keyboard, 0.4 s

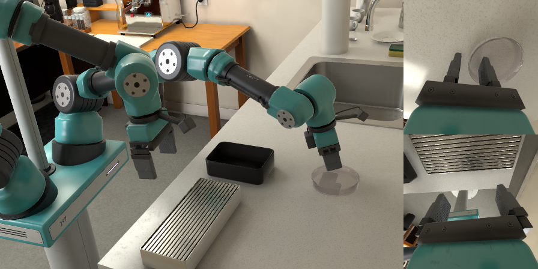R -146 534 895, 9 100 -3, -35 0 -94, 94. L 269 678 1066, 25 97 -2, -7 0 -100, 38. Camera 715, -5 47 88, 100 10 0

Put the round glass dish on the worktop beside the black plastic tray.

L> d3 f12 s1 x12
